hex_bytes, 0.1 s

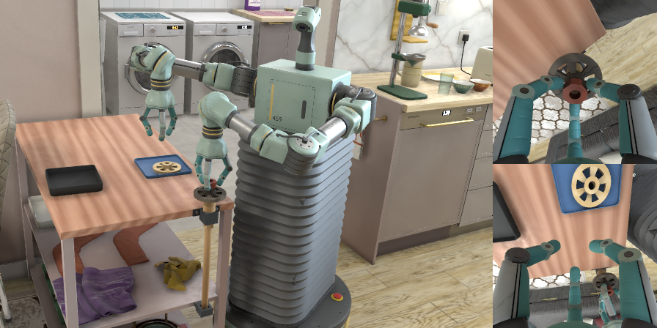R -240 606 1700, 0 100 -1, 97 0 -23, 50, tips 0 -33 147, 28 17 146, -28 17 146. L -62 690 1523, 0 100 0, 94 0 35, 39, tips 0 28 146, 25 -14 146, -23 -14 146. Base. Camera 784, 3 38 93, 100 -7 0

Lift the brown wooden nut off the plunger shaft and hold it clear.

800800800800800800A528008008008008008008008008008008008007FE7FF91CB29800800800800800800800800800800800800
